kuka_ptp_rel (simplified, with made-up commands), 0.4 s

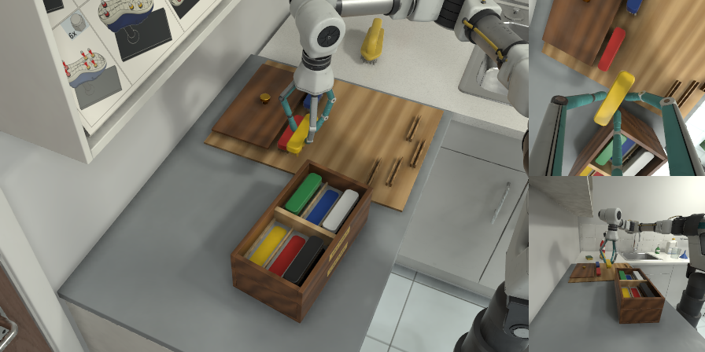R joints 84 63 -75 102 -94 97 49, 497 -293 140, 5 -2 -100, -98 18 -5, 37, tips 0 -29 200, 19 12 199, -20 12 199. Torso joints 419. Base. Camera 301 682 1087, 20 -64 -74, -96 -29 0

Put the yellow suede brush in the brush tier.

PTP_REL {A1 2.04, A2 -12.73, A3 -0.13, A4 3.52, A5 -2.07, A6 2.01, A7 17.03}
GRIP(22.1)
